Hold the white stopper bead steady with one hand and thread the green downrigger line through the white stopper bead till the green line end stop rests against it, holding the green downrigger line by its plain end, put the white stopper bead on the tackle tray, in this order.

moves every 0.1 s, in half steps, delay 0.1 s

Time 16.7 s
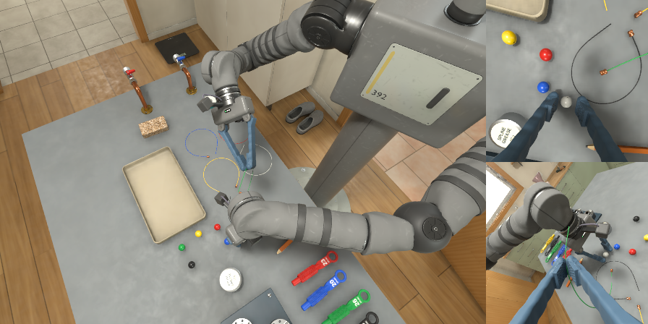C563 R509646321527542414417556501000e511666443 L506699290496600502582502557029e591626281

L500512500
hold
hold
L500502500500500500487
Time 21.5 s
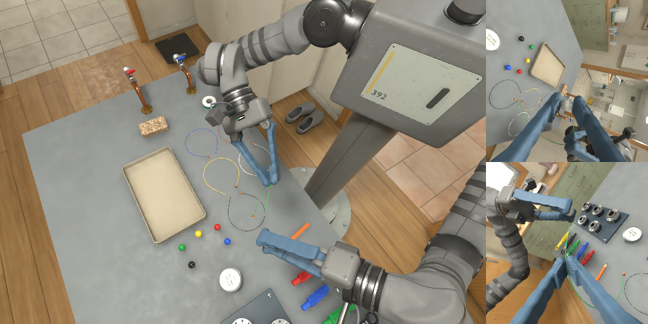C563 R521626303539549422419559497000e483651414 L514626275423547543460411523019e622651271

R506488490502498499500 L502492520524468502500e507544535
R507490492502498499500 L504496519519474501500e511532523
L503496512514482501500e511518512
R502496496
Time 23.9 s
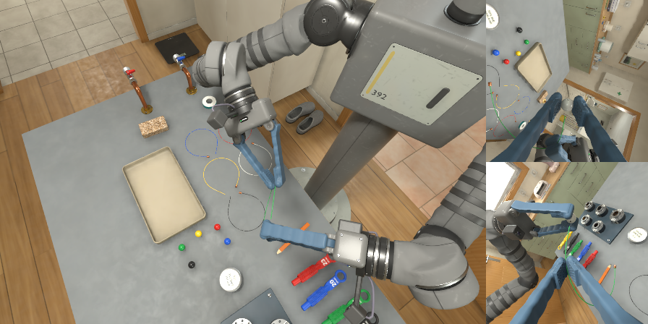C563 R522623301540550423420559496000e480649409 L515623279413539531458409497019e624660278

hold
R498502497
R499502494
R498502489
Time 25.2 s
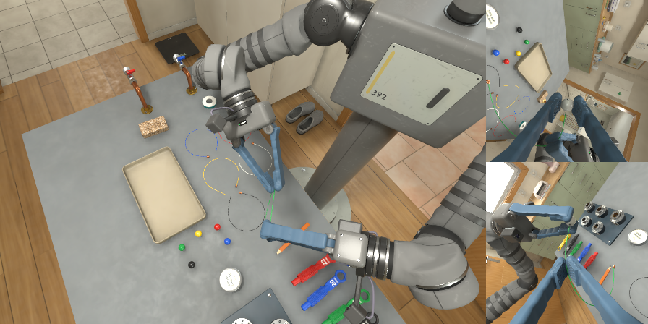C563 R522624299540550423420559496000e480649407 L515623279413539531458409497019e624660278

R499500498
R497502495
R497502490
R496502486502500499500
R498500485503500501500
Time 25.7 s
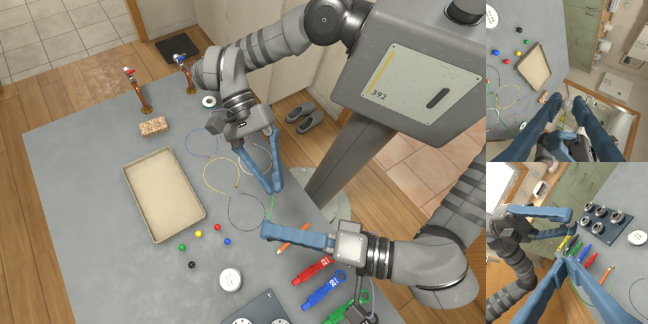C563 R522624298540550423420559497000e480649407 L515623279413539531458409497019e624660278

R499500482504500500500
R497500479504500500500
R495502475
R496502472502500499500
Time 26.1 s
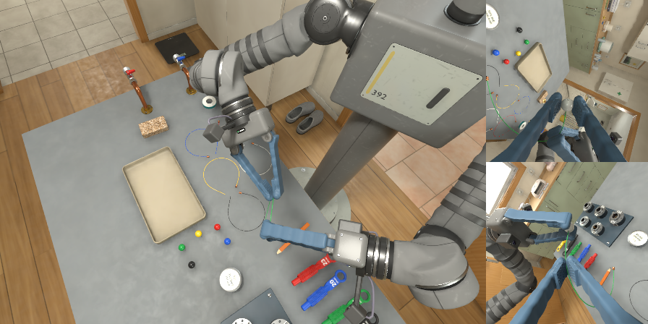C563 R521624294541552425420560498000e479647402 L515623279413539530458409497019e624660278

R495502471504498500500
R494504469506498499500
R492502470508498498500
R493502472510496497500
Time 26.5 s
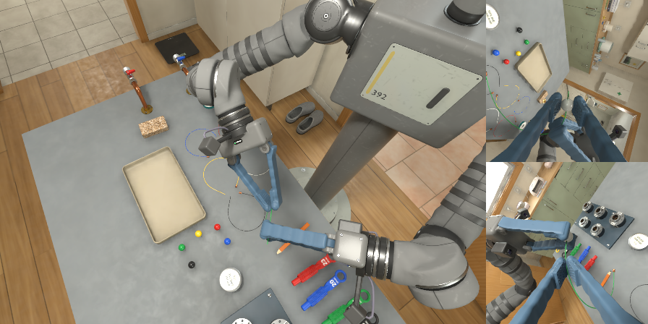C563 R520625288542554427420561499000e478645396 L515623279413539530458409497019e624660278

R496500481508498498500
R498500489504498500500
R499500498503500501500 L500500500
R500500500
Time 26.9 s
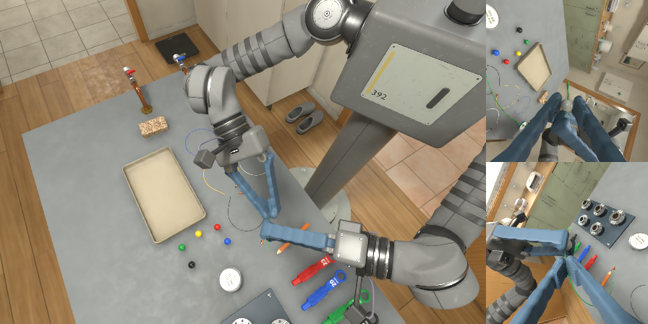C563 R519625286544557430421561500000e477643392 L515623279413539531458409497019e624660278

hold
hold
hold
hold
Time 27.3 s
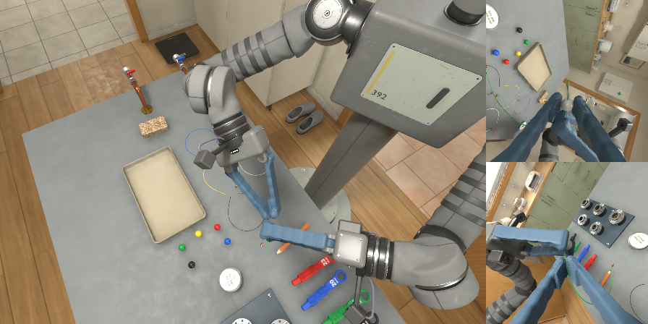C563 R519625286543557430421561501000e477643392 L515623279413539531458409497019e624660278

hold
hold
hold
hold
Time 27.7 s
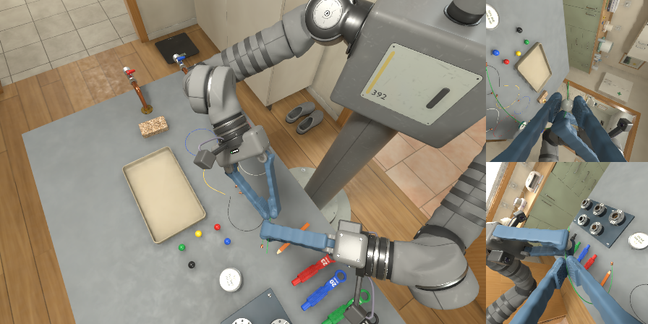C563 R519625286543557430421561501000e477643392 L515623279413539531458409497019e624660278

hold
hold
R500500500500500500528
hold
hold
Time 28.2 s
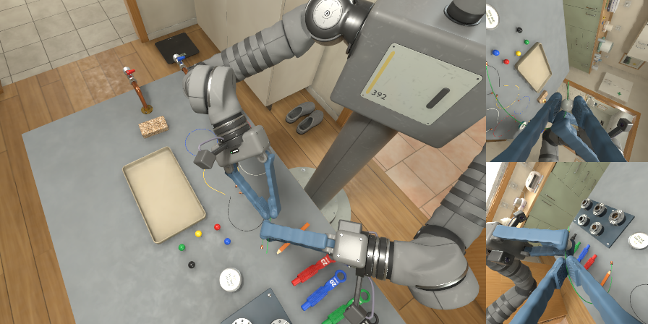C563 R519625286543557430421561501000e477643392 L515623279413539531458409497019e624660278

hold
hold
hold
R497496499
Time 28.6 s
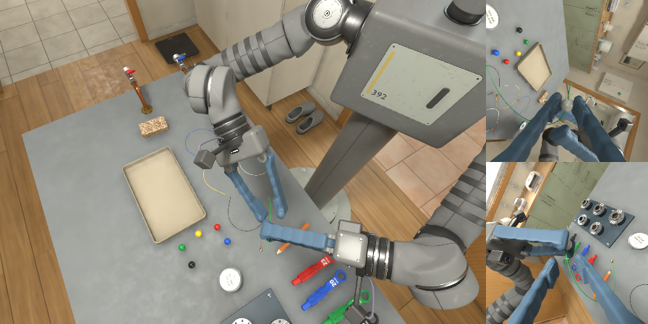C563 R519625286543557430421561501028e477643392 L515623279413539531458409497019e624660278

R490488499502498496500
R481474499508496493494
R468460497514494488500e487468470
R463456489518494483500
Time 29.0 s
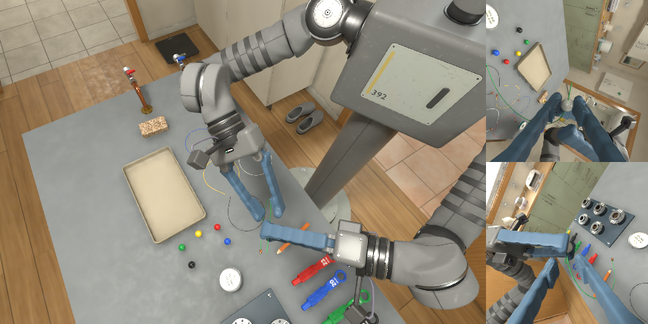C563 R517622286546558432423563501028e476641391 L515623279413539531458409497019e624660278

R465464476522492478500
R472478460525490476500
R479490448527488475500
R483498443529488474500
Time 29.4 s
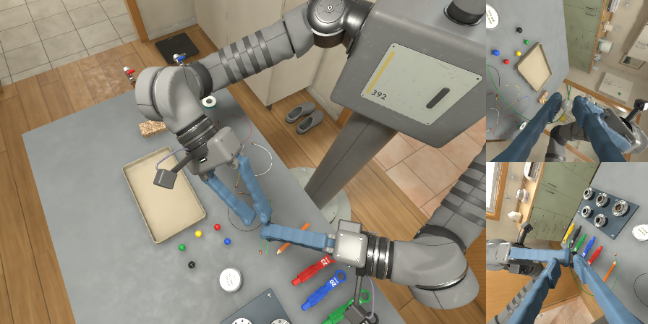C563 R511616280560559446433574508022e474632378 L515623279413539530458409497019e624660278

R486504441529488474500
R494510450525490476500
R507518461521492481500
R523528475517494485500
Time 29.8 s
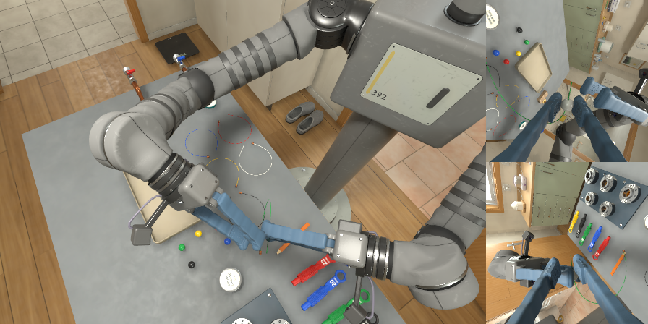C563 R509617271571557459444581515022e475626368 L515623279413539530458409497019e624660278

R533536485512496489500
R537538492509498492500
R530530496506498494500
R521520500504498495500
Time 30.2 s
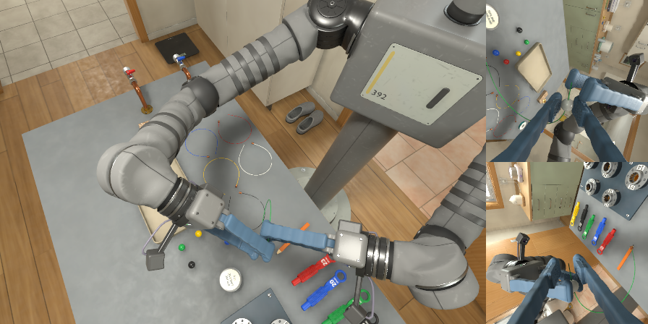C563 R515623268576555466449584520022e478629362 L515623279413539531458409497019e624660278

hold
R503504501
hold
hold
hold
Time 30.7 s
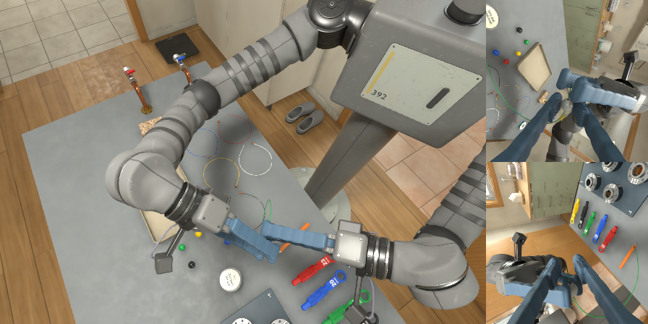C563 R517625268577554467450584521022e479630362 L515623279413539531458409497019e624660278

R499498498
R497496499500500500478
hold
hold
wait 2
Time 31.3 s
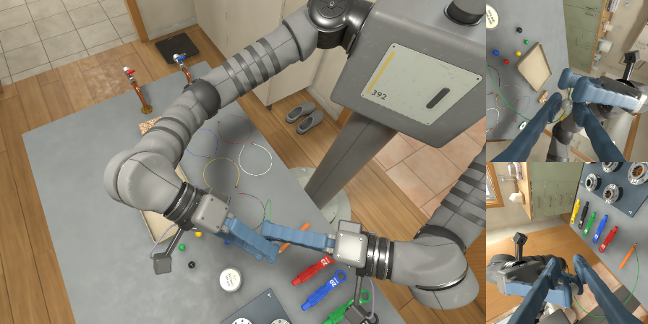C563 R516624268577554467450584521021e479629362 L515623279413539531458409497019e624660278

hold
hold
hold
R500500496 L500500500495500503500
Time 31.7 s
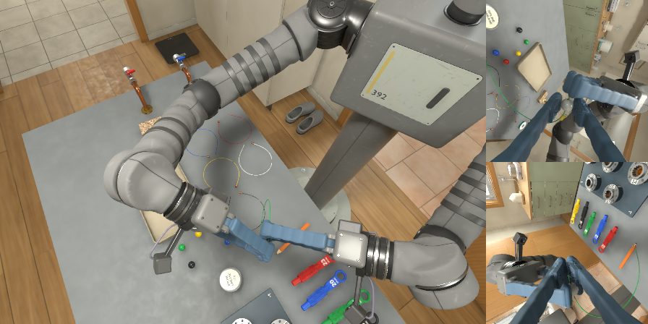C563 R516624268577554467450584521000e479629362 L515623279413539531458409497019e624660278

R498502492500502500500 L500500500489500504500
R495502484500504500500 L500502500480502509500
R494502478500506500500 L500500500471504514500
R493502472498506501500 L500502500466506517500
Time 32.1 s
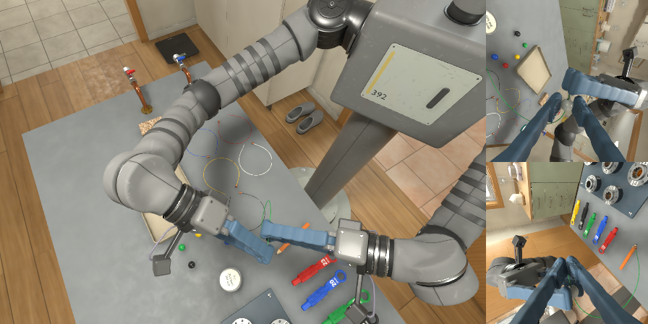C563 R516625267577554466450584521000e479629361 L515623279412538528461408502019e625661278

R493502472498506501500 L500500500463506519500
R494500473 L500500500463506519500
R492496475500506500500e510498481 L500500500460508519500
R491494477500506500500 L500500500460508519500
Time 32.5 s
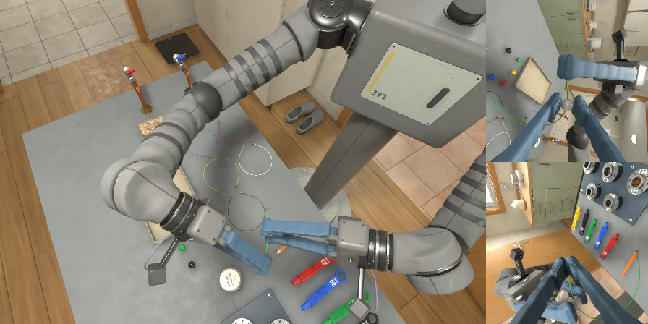C563 R515625262576554463451584522000e480628359 L515623279409534524472407524019e629663278

R492492479500506500500 L500500500460508519500
R492490479498506501500 L500500500460508519500
R493488481 L500500500460508519500e519512505
R492488482498506501500 L500500500460508519500e517512506
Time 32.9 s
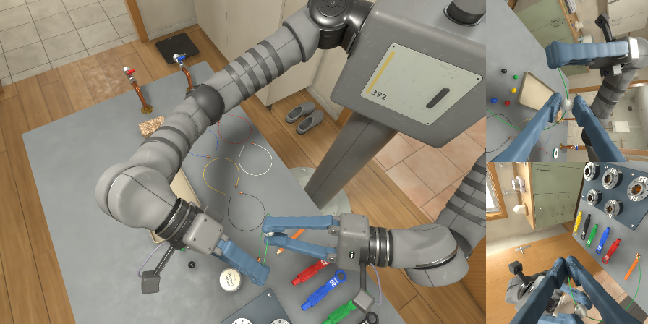C563 R513623258575554461452584524000e481627356 L515623279406529520484414549019e633665278

R492486482 L501500502460510519500e519510505
R492482482500506500500 L503500501460510519500e522508501
R492480482500506500500 L502500499462512518500e521506500
R491478484500506500500 L500500500462512518500
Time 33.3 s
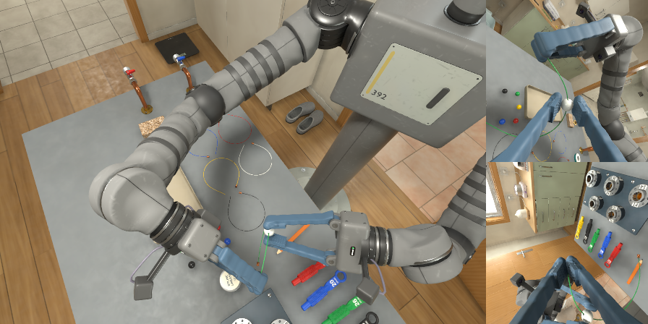C563 R512621255573554458452584525000e482625353 L515623279405523519497428569019e636667279

R489474485498506501500 L500500500463512519500
R490472487498506501500 L501502502463514519500
R490470487498506501500 L501502502462514518500
R491468489500506500500 L500502500463516517500
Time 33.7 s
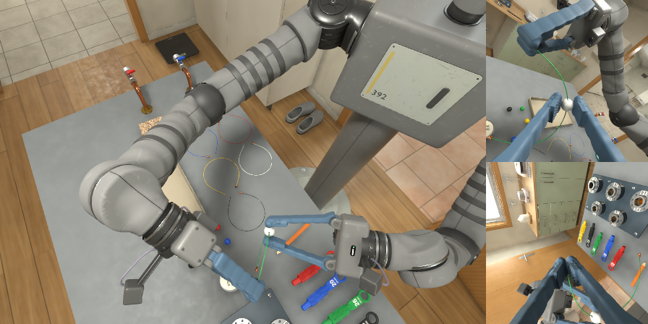C563 R510616252571554455453584526000e482622352 L515623279404516522510447584019e640667278

R490466490500506500500 L500500500463516517500
R492464493500508500500 L503500501463516517500
R493462495498508501500 L501500502462516518500
R492460498498508501500 L503500501462518518500
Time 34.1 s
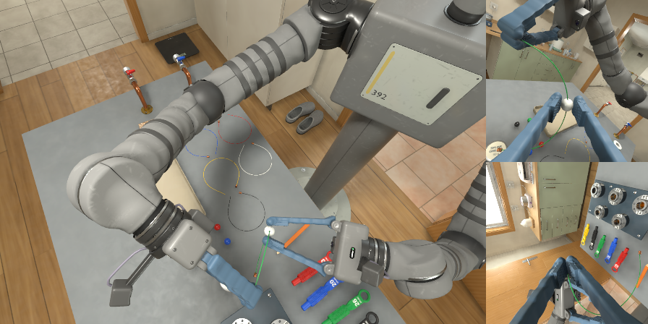C563 R508610250570554453454584528000e482618350 L515623279405512528523470593019e643666276

R490458499497508499500 L502500499463518517500
R492454502499508498500 L500502500463518517500
R495454507500508500500 L501502502463518517500
R495452512498508501500 L501502502462516518500
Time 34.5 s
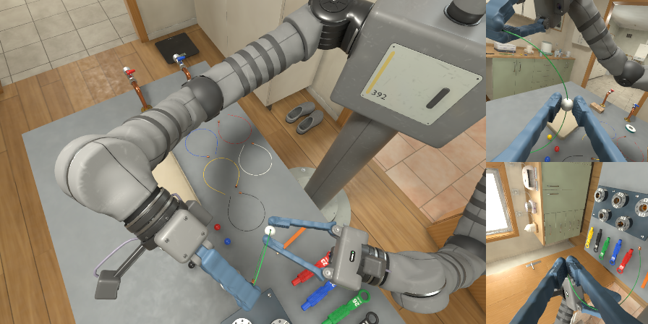C563 R507603250567553449455585529000e481615350 L516624279407510535535495594019e644663273

R498450517498508501500 L503502501462516518500
R500448521498508501500e494488506 L501500502462516518500e493486488
R503448521500508500500 L501502502463518517500e491486489
R504448523500508500500 L501502502463516517500e490484487
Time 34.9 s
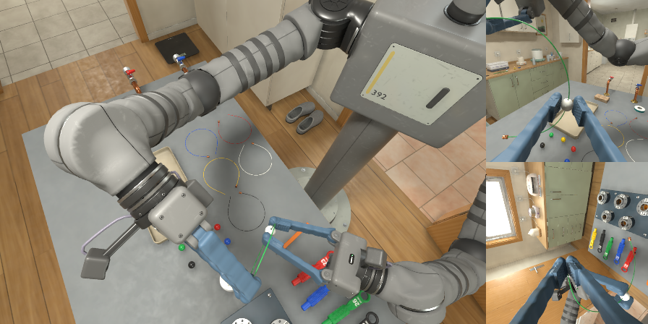C563 R506594253564554445456584531000e479612352 L516624279410509543543522587019e644660270

R506448527500510500500 L501502502463516517500e494482485
R506448527498510501500 L503502501462516518500e494482485
R506450527498510501500 L502502499462514518500
R506450527498508501500 L502502499462514518500
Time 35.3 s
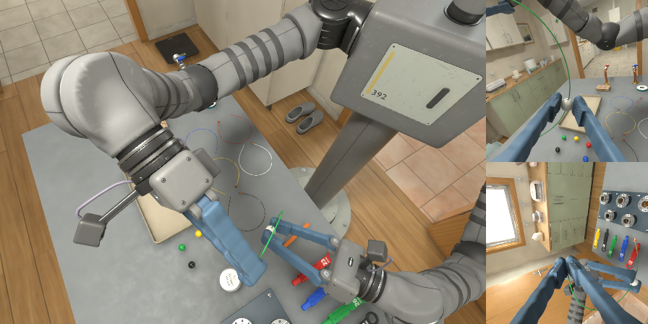C563 R507584257560553441458584534000e478609353 L516624280414510550548546575019e643658268

R509450527499508498500 L501502502463514519500
R508448525499510498500 L503502501463514519500
R507450524500510500500 L503502501464514521500
R506450522498510501500 L502502499465512520500
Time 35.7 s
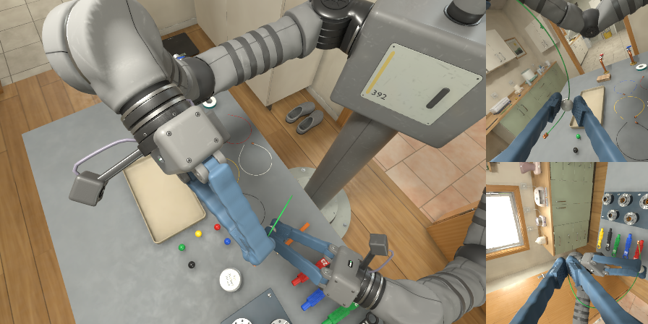C563 R509575262557553437460585535000e477606355 L516625280417512554547567557019e642655266

R507452519498510501500 L500502500468512521500
R505460513498510501500 L500500500477510516500
R503470510 L500502500484508509500
R503484505
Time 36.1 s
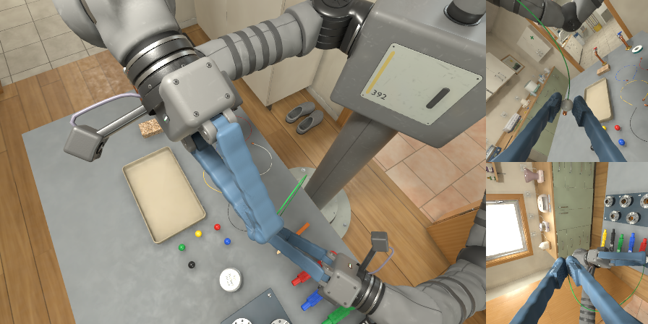C563 R510567265552553433462585537000e476601356 L517625280419513558541583539019e641653264

hold
R500498500 L500500500
hold
hold
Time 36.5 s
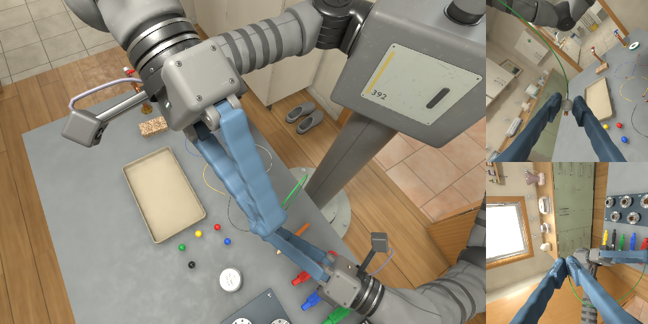C563 R510565266551553432462585537000e476600356 L517625280420514559541584535019e641652264

L500500500500500500521
R500500500500502500500
hold
hold
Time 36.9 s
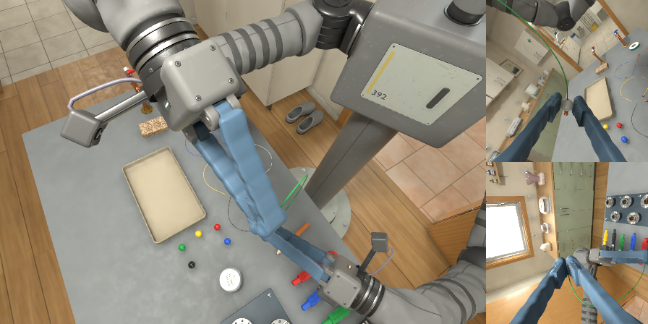C563 R510565266551553432462585537000e476600356 L517625280420514559541584535026e641652264

hold
hold
L504502491
L514504476
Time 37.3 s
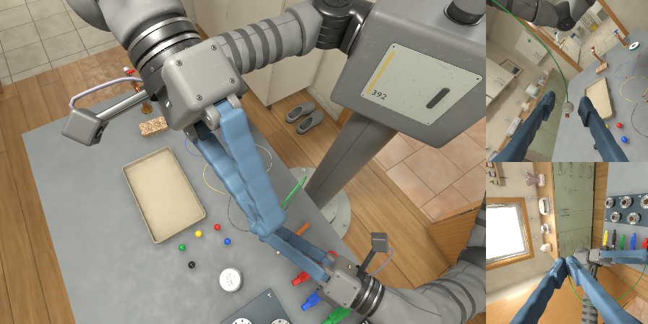C563 R510565266550553432463585538000e476600356 L517625280420514559541584535040e641652264

L526508453
L540510433
R498500501 L547510429
R496504505500502500500 L550508439
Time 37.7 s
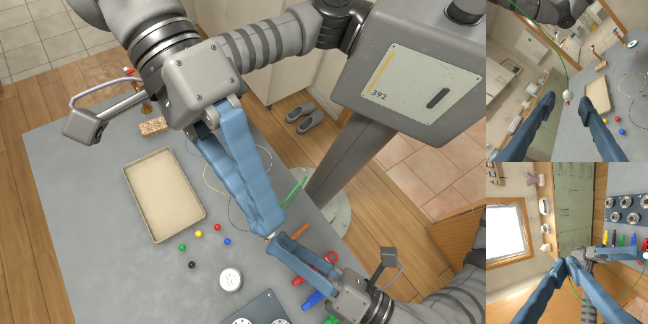C563 R510565266550553432463585538000e476600356 L521626273420514559541584535040e644651262

R489508509502504499500 L537504460
R483512515502506499500 L521500481
R476514519502508499500 L506500494e499504503
R471518522502512499500
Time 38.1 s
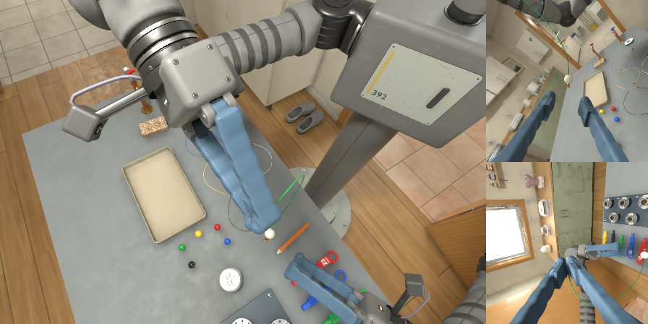C563 R508566267549553431464585539000e475601358 L528627264420514559541584535040e649649260

R465524527503514498500e486524531
R457528534504516500500e485528539
R450534538504518500500
R446536543503522498500
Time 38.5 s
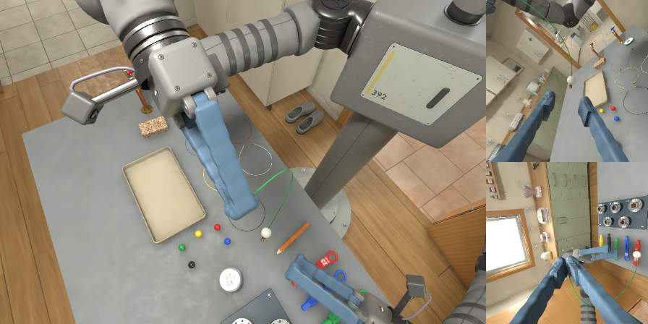C563 R502570272544554428468584543000e472605364 L528627264420514559541584535040e649650261

R439540547505524497500
R435544552505526497500
R431546556506528499500
R429548557508528498500
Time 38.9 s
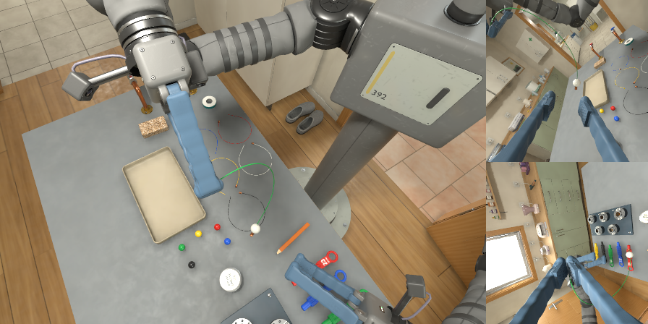C563 R490578282532555423477584550000e468613379 L528627264420514559541584535040e649650261

R427548558508528498500
R427548558505528497500e496530576
R427548558505528497500
R427548558506528499500
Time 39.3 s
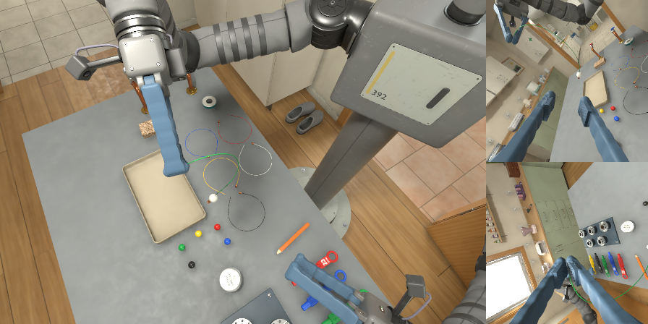C563 R477586293519557420488582556000e467619394 L528627264420514559541584535040e649650261

R427548558508528498500
R427548558508530498500
R427548558507530496500
R427548558506530499500e512520569
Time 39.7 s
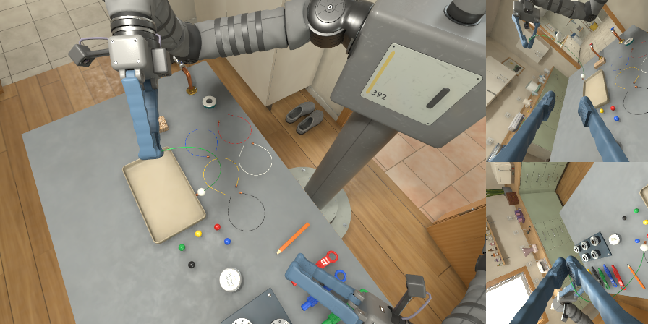C563 R466594302507560420499580560000e468621405 L528627264420514559541584535040e649650261

R427548558506528499500
R427548558506528499500
R427548558508528498500
R428548560508530498500
